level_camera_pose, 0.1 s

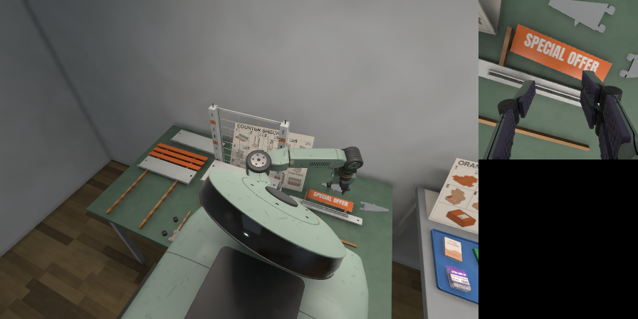R 428 911 711, 5 99 17, 99 -3 -10, 57. Base. Camera 1796, -2 70 71, 100 2 0
R607728428505599517599497490057 B500500500

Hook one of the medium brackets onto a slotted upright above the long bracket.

R609732434503599514598494519057
